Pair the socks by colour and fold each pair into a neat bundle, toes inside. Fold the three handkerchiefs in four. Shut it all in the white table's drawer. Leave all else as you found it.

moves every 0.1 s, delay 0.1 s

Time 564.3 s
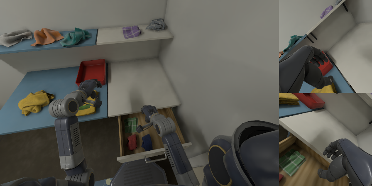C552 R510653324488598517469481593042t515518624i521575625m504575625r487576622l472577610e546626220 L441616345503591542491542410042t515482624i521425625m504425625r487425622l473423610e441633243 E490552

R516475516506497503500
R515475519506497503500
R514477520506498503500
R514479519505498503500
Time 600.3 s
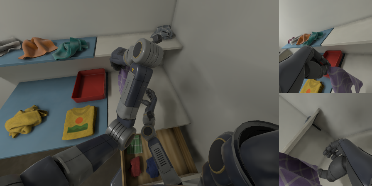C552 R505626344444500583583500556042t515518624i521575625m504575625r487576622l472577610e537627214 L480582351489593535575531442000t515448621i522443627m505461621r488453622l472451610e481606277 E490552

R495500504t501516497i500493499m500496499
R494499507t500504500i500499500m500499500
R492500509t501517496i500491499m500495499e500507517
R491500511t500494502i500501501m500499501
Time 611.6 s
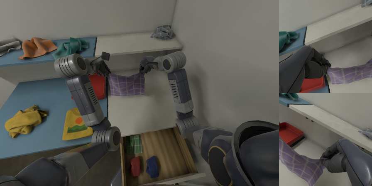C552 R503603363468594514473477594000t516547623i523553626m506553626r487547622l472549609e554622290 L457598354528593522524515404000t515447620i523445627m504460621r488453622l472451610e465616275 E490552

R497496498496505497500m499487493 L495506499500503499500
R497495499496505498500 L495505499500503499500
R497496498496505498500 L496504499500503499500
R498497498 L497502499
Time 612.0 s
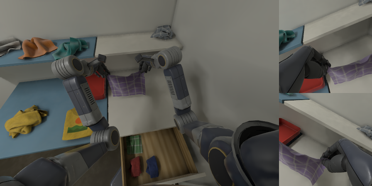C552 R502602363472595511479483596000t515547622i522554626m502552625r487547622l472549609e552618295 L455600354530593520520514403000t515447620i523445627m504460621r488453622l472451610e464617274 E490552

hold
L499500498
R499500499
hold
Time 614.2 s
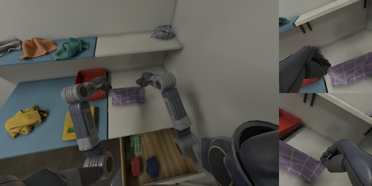C552 R504626356472595514482480596000t515547622i522553626m501552625r487547622l472549609e553631272 L455621345531592524518519403000t515447620i523445627m505460621r488453622l472451610e458630252 E490552

R502516483 L502517483501500500500
R502516483 L502517483501500500500
R502516483501500500500 L502517483501500500500
R502515482 L502517482
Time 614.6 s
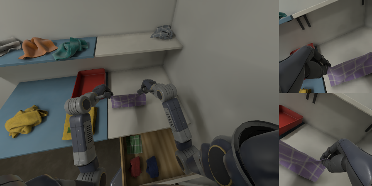C552 R505633349473595516482479596000t515547622i522553626m501552625r487547622l472549609e552634259 L456629338530592526518521404000t515447620i523445627m505460621r488453622l472451610e453634239 E490552

R502515482 L503516482501500500500
R502515482 L503516482
R502515482 L502516482
R502516482 L502516482
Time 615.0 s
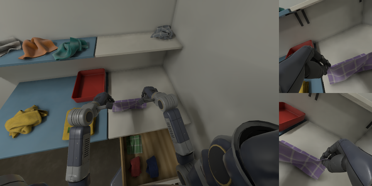C552 R506639343472595517482478596000t515547622i522553626m501552625r487547622l472549609e550635245 L458635332530592527518522404000t515447620i523445627m505460621r488453622l472451610e446635225 E490552

R503515482 L502516482
R503515482 L502516483499501500500
R502514483499500500500 L502514484
R501513485 L502512485
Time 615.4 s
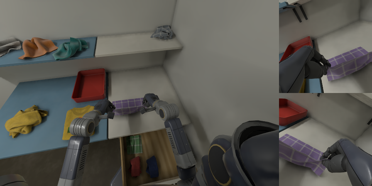C552 R508646335472595517482478596000t515547622i522553626m501552625r487547622l472549609e548634233 L459642324530592526517522404000t515447620i523445627m505460621r488453622l472451610e438634214 E490552

R501510487 L501510487e487495489
R501507490 L501508490499500499500
R500504494
L499502498
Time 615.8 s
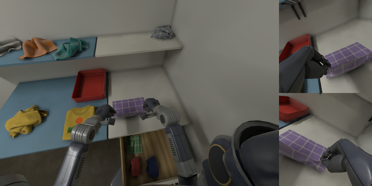C552 R509651330472595516482479596000t515547622i522553626m501552625r487547622l472549609e547632225 L460647319531592525517521404000t515447620i523445627m505460621r488453622l472451610e432631207 E490552

hold
hold
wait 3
R499499502499500499500 L499499503
R498498505498500499500 L498498507499500500500
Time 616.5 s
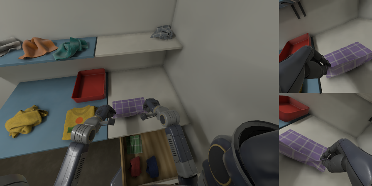C552 R509651330472595516482479596000t515547622i522553626m501552625r487547622l472549609e547632224 L460647319531592525517520404000t515447620i523445627m505460621r488453622l472451610e432631207 E490552

R496498508498500500500 L496497510497500500500
R496497510497501500500 L495496513497500499500
R496497512496500499500 L495497514497500499500
R495498513497500499500 L495498515497500500500
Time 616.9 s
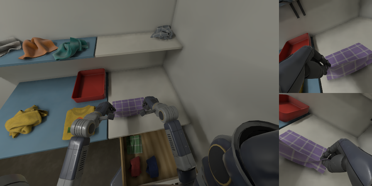C552 R508651333473595513482482597000t515547622i522553626m501552625r487547622l472549609e548634231 L459646323531592522517518403000t515447620i523445627m505460621r488453622l472451610e438634214 E490552

R495500513497500499500 L494500517496500500500
R495500513496500498500 L494501517496499500500
R495501513496500498500 L495502517496499501500
R495502513497500499500 L495502517496500501500
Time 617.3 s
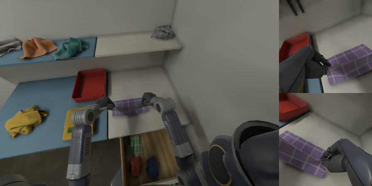C552 R506650339475597506482489598000t515547622i522554626m501552625r487547622l472549609e550635243 L457646331531593516518511402000t515447620i523444627m505460621r488453622l472451610e446635226 E490552

R495502513497500499500 L494503516496500501500
R496502512496500498500 L494504515496500501500
R496504512497501498500 L496506515497500501500
R496506512497501499500 L496507515497500502500
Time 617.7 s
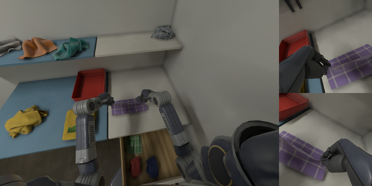C552 R504651345477597501482495598000t515548622i522554626m501552625r487547622l472549609e551635254 L455647338530595510517505402000t515446620i523444627m504460621r488453622l472451610e453635238 E490552

R497507511497500499500 L496509514497500501500
R497508511498500499500e505496519 L496511514497500501500t506472482
R497509510498500498500 L496512513497499501500
R498509510497500498500 L496512512497499502500
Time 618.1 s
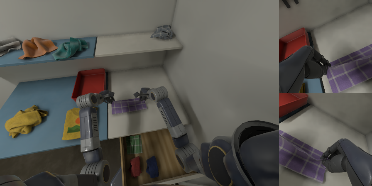C552 R503655351479598496482500598000t515548622i522554626m501552625r487547622l472549609e552634262 L453651345529596505517500401000t515446620i523444627m504460621r488453622l472451610e456633246 E490552

R496509509497500499500 L497512512497500502500
R496510509498500499500 L497513511497500501500
R497510508498500498500 L497514510497500501500
R498510507498500498500 L497514509498500502500
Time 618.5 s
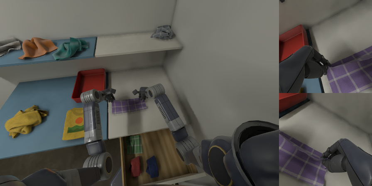C552 R502659355481598492482504598000t515548622i522554626m501552625r487547622l472549609e553632268 L452657351527596500518495402000t515446620i523444627m504460621r488453622l472451610e458631252 E490552

R498510506 L498513507499500502500
R498509504500500499500 L499513504
R498508502 L499511503500500501500
R498506501500500499500 L499509502
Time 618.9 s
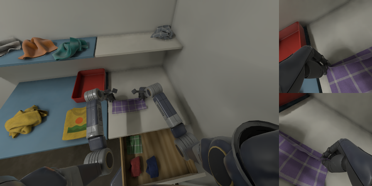C552 R501663358483598490482507598000t515548622i522554626m501552625r487547622l472549609e553631271 L451663354524597498518493402000t515446620i523444627m504460621r488453622l472451610e458629255 E490552

R499503500
L499501499
R500500499
hold
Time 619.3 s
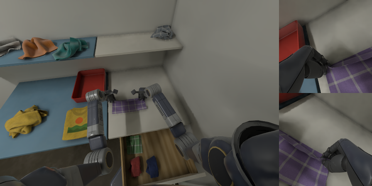C552 R501666359484598490482507598000t515548622i522554626m501552625r487547622l472549609e552631271 L451666355524597498518493402000t515446620i523444627m504460621r488453622l472451610e458629255 E490552

hold
hold
R500499499
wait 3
R500497499499500499500 L499497498499500500500
R500495498498500499500 L499493497498500500500e506495509
R499492497497500499500 L500490497497500499500
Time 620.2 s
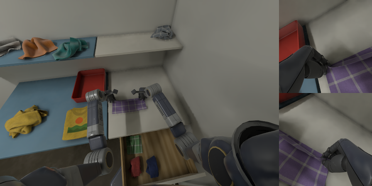C552 R502665359484598489482508598000t515548622i522554626m501552625r487547622l472549609e552631272 L451665355524597497518493402000t515446620i523444627m504460621r488453622l472451610e458629255 E490552

R500491496496500499500 L501488496496500499500
R500490496496500499500 L500487495495500500500
R500489495495500499500 L500486494494500499500
R500489494494500499500 L500486493494500499500
